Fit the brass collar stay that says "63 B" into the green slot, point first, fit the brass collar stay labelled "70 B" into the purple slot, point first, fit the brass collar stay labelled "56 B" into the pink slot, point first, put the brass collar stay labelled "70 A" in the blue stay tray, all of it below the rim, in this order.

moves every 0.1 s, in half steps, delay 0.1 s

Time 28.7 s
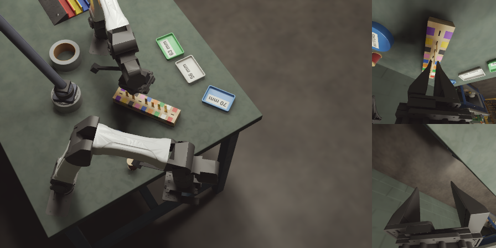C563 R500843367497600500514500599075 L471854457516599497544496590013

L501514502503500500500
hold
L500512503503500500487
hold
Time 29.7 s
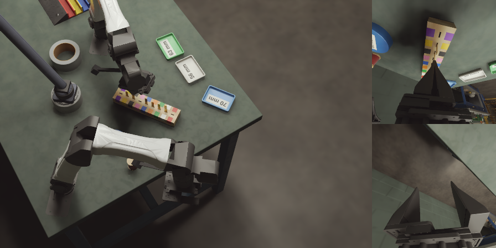C563 R500843367497600500514500599075 L472854457517599496544496590000

L503434498
L502418499
L489410505
L472414512
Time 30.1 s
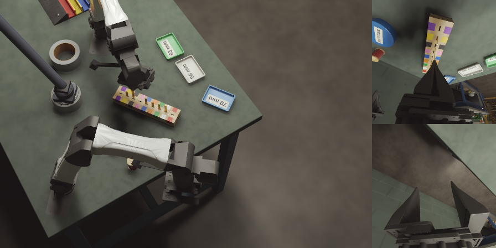C563 R500843367497600500514500599075 L471843457517599497544496590000

L453450523
L443492530499500496500
L454528528
L473546517
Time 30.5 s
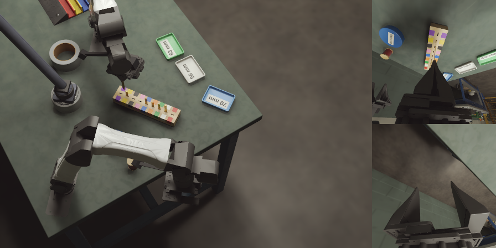C563 R500843367497600500514500599075 L462839462518598496545496589000

L490546507502498499500
L498534504
L500520503
hold
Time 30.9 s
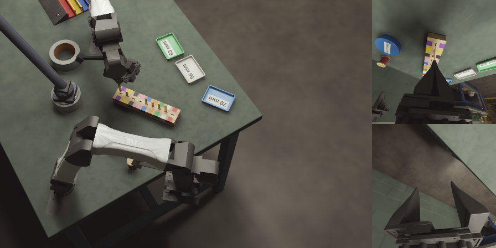C563 R500843367497600500514500599075 L461846462518598497544495590000

hold
hold
L501506502500502497500
L502510503500504497500
L502514503502506499500
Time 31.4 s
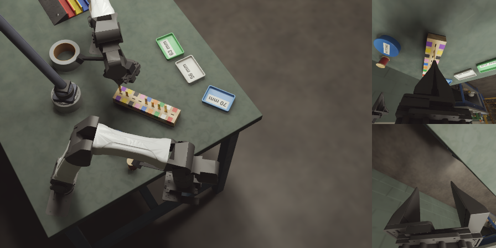C563 R500843367497600500514500599075 L461847462518598497545495589000

L501518502502504499500
L501524502502500499500
L502528503502496499500
L500532503503494500500
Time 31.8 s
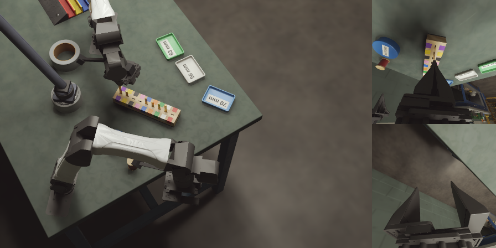C563 R500843367497600500514500599075 L461850462518598497546495589000

L500534503
L500534503
L500530503
hold
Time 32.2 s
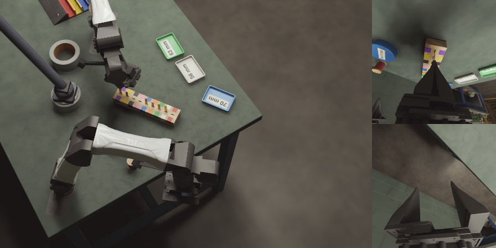C563 R500843367497600500514500599075 L461854462518598497544495590000

L502514503
hold
hold
L500514503503498500520
hold
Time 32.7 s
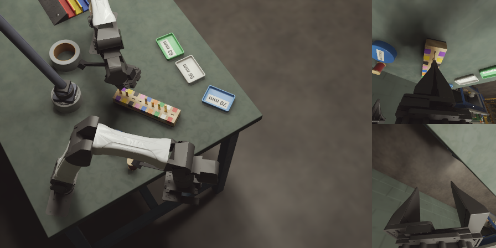C563 R500843367497600500514500599075 L461855462518598497544495590016

L502514503
hold
hold
hold
L504482502502500499500
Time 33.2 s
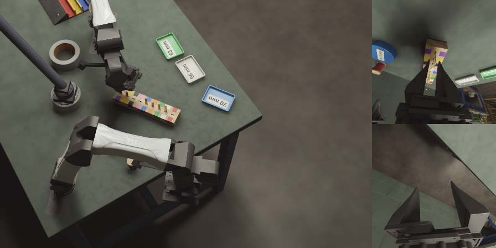C563 R500843367497600500514500599075 L461855462518598497544495590020

L510456498499500498500
L522450489498500501500
L533462481500500503500
L531494485
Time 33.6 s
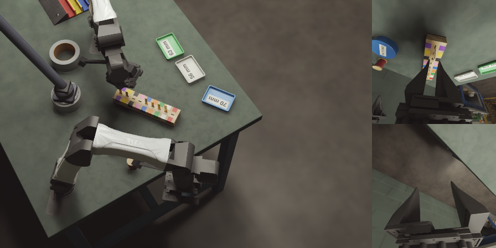C563 R500843367497600500514500599075 L464848461517598497544495590020

L523518491502500503500
L512522496
hold
L501510502
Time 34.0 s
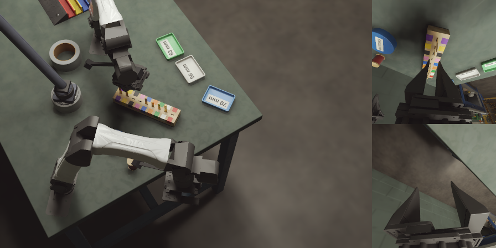C563 R500843367497600500514500599075 L467850460517599497543495590020

hold
L500512503
L498528504
L496546505503502505493
L496550505
L498542504
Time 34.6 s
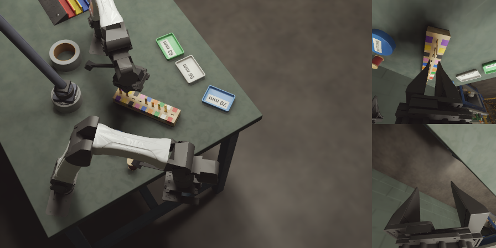C563 R500843367497600500514500599075 L467854460516599498544495590013

L498528501
hold
hold
L498510504501500502487
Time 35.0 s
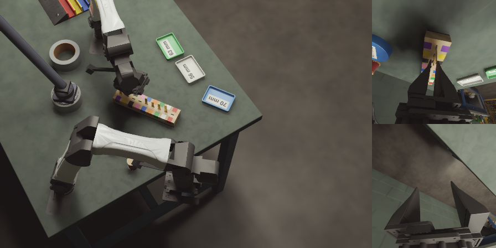C563 R500843367497600500514500599075 L467858460516599498544495590013

hold
hold
L499508506
hold
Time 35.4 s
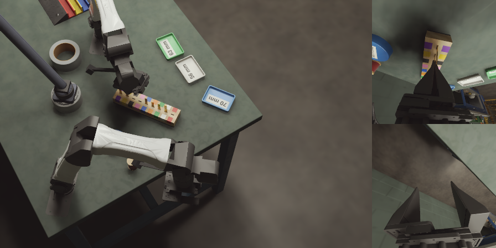C563 R500843367497600500514500599075 L467858460516599498544495590000

hold
L501486502498500501500
L503462498497500500500
L505438497
L511426495
L528442485497500500500
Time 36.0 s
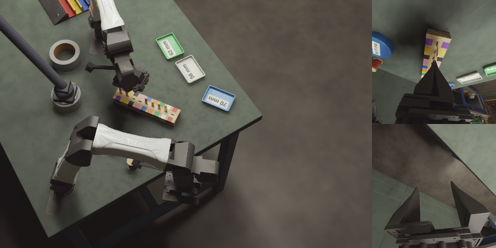C563 R500843367497600500514500599075 L467851459515599498544495590000

L549466476498500501500
L558492471498500501500
L553512475
L532526487501502502500
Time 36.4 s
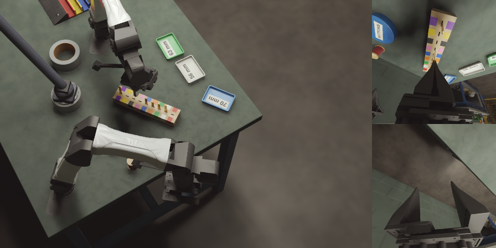C563 R500843367497600500514500599075 L476847455515599497543496590000

L514530495501502502500
L504522499501502502500
L501516502
hold
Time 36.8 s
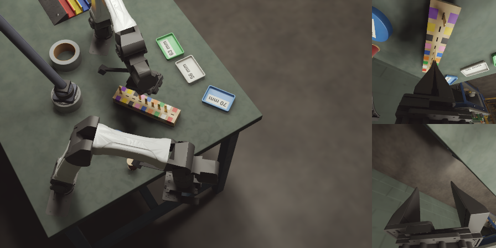C563 R500843367497600500514500599075 L478850454516599497544496590000

hold
L498514501500498503500
L500518500500494503500
L498522501
L500522500
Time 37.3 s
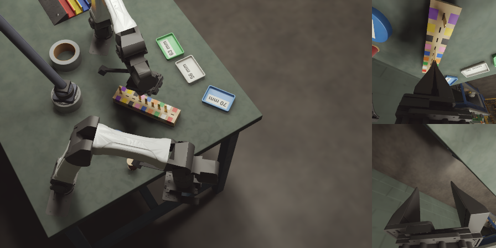C563 R500843367497600500514500599075 L478851454515599497542496591000

L498524501502500503500
L498528504502504503500
L499532506
L499536506
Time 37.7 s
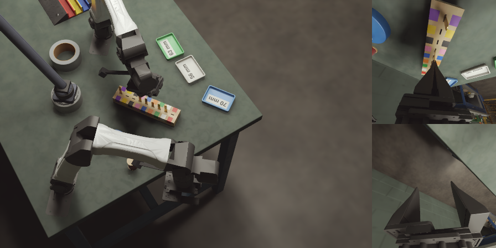C563 R500843367497600500514500599075 L478854454515599497543496590000

L501534504
L501530504
L501522504
hold
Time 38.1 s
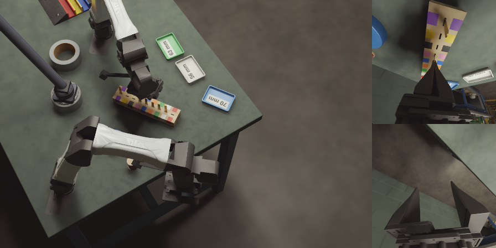C563 R500843367497600500514500599075 L478858454515599497543497590000

hold
L501516504504502502520
hold
hold
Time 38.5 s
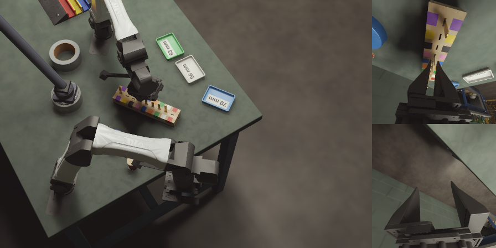C563 R500843367497600500514500599075 L478858454515599497544496590020

L500512503501500502500
hold
hold
hold
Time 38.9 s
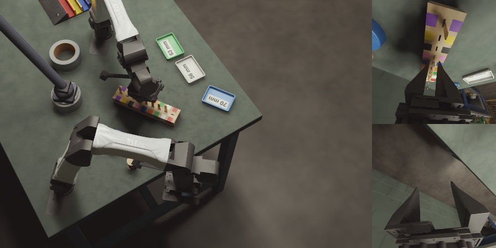C563 R500843367497600500514500599075 L477859454514599497544496590020

L504468499500500500500
L511432495497500500500
L539424480
L568446465496500501500
L588476458
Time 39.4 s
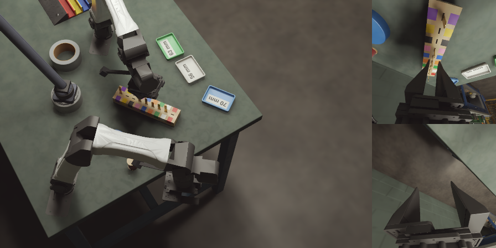C563 R500843367497600500514500599075 L481849453515599496544497590020

L589500460
L576514466500502500500
L559522473497502500500
L535518483
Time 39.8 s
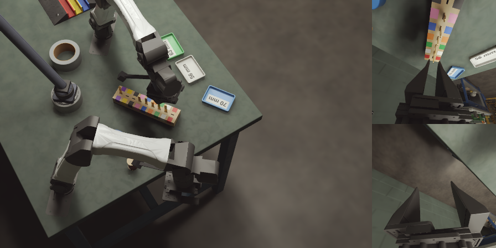C563 R500843367497600500514500599075 L496848445515599496544497590020

L519512489
hold
hold
L505518497
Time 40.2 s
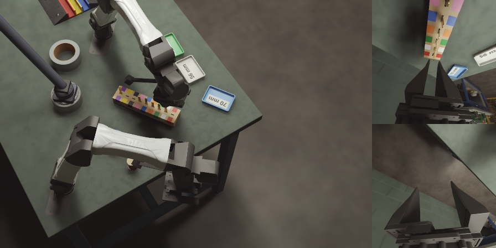C563 R500843367497600500514500599075 L498850445515599496544497590020

L502530499498500501493
L498536501
L498528504
L500518503
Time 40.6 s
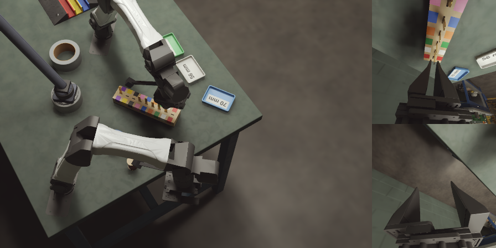C563 R500843367497600500514500599075 L498854444515599495544498590013

hold
hold
L498506501500500503487
hold
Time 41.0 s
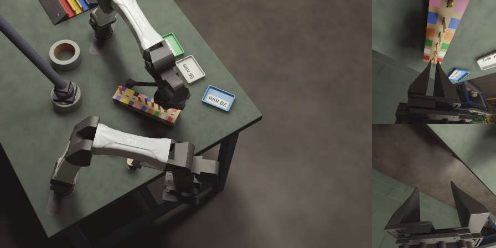C563 R500843367497600500514500599075 L498855444515599495544498590011

L500504503
hold
hold
hold
L501486502
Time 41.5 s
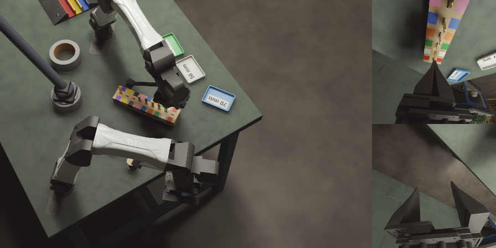C563 R500843367497600500514500599075 L498855444515599495544498590000

L501466502
L503438500
L504424499498496501500
L512440504490486497500
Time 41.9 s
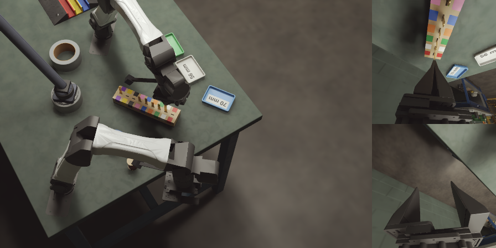C563 R500843367497600500514500599075 L499845444515599494543499590000

L521470509480474492500
L528496515476466490500
L530500515472464488500
L531500513471464486500
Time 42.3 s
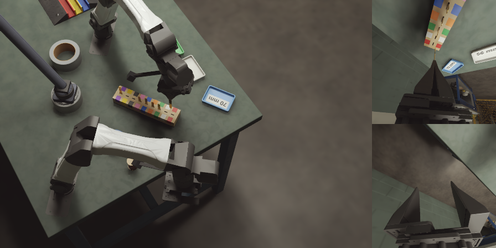C563 R500843367497600500514500599075 L503844446522597486526508596000

L532500514474466487500
L533504516474466487500
L537508518475464486500
L534510520476464487500
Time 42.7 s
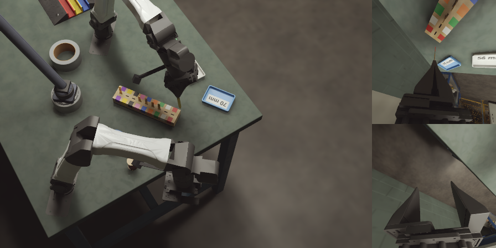C563 R500843367497600500514500599075 L510846448534591476507523597000

L534510517476464487500
L534508517476464487500
L535508519475464486500
L537508518475464486500
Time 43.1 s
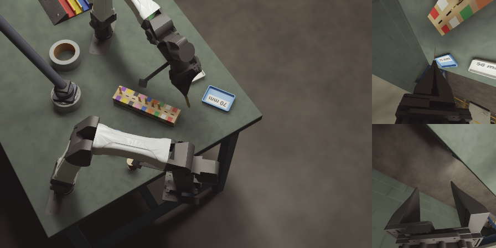C563 R500843367497600500514500599075 L516849450546584472488537592000

L538508520475464486500
L538508520475464486500
L537506521475464486500
L535506519475462486500
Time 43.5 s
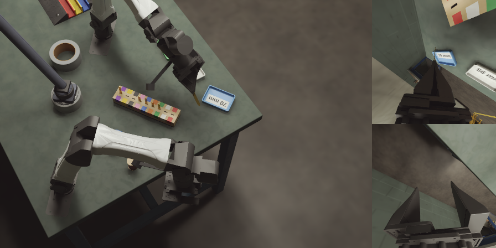C563 R500843367497600500514500599075 L522851453558576471472552580000

L537508518476462487500
L538516520478462489500
L538522522478464489500
L538524522478464489500
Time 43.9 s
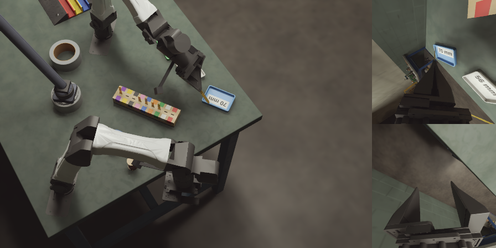C563 R500843367497600500514500599075 L529854456569567475460566564000

L537526521478464489500
L535526522479462491500
L533528523479464491500
L532528524480466492500
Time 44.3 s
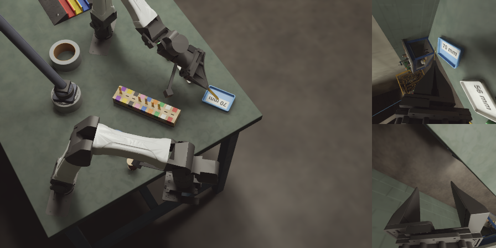C563 R500843367497600500514500599075 L535856458579558481453577543000

L529530521481468491500
L521538517487476495500
L514544512492484496500
L506536508496490498500
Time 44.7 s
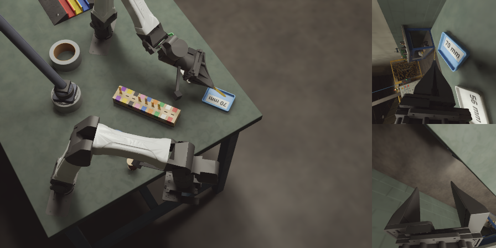C563 R500843367497600500514500599075 L539861460584553488451583528000

L503522508
hold
hold
L499528496
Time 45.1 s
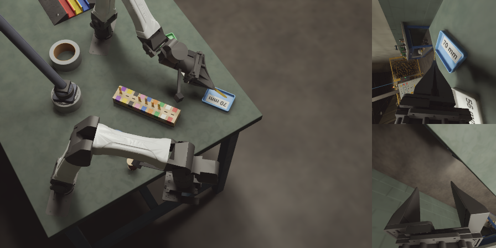C563 R500843367497600500514500599075 L540863461584553489451583527000

L499546491502498499500
L497552492
L496542498
L497524500
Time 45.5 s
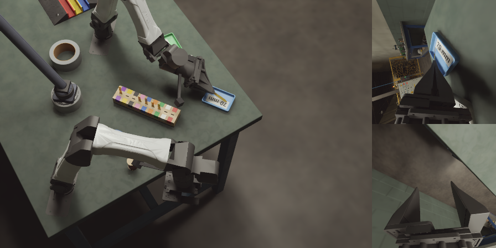C563 R500843367497600500514500599075 L540870459584553489452583527000

hold
hold
hold
L495514503501498502523
hold
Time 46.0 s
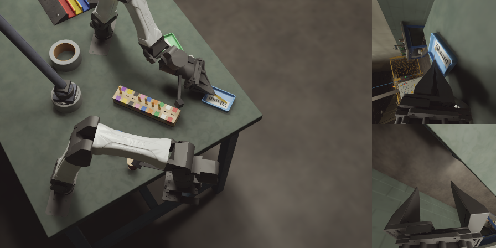C563 R500843367497600500514500599075 L540870459585552489452584527000

hold
hold
L500504503502498506500
L508490504503498515500
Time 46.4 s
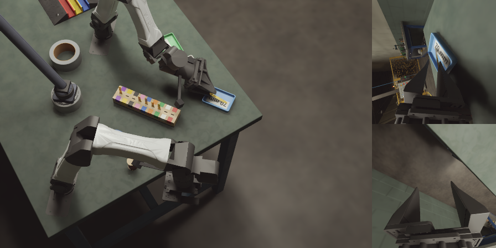C563 R500843367497600500514500599075 L540870459585552490452583527023

L510480503507498524500
L510468500508498529500
L504476502510498532500
L500492503512498535500
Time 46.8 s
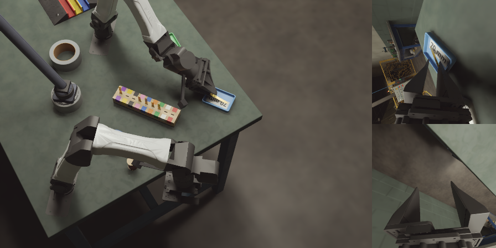C563 R500843367497600500514500599075 L540870460573568495436570533023

L497500502512498538500
L498502501512496538500
L497508502513496540500
L493510505514498541500
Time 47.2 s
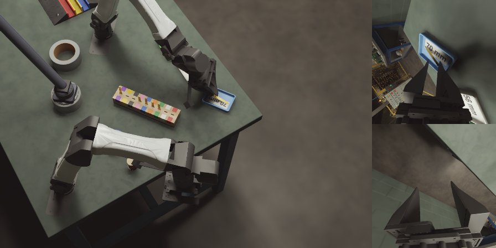C563 R500843367497600500514500599075 L539870461555583503422550538023

L491494504514498537500
L492464503510498528500
L491430504504498517522
L485404510499498506500
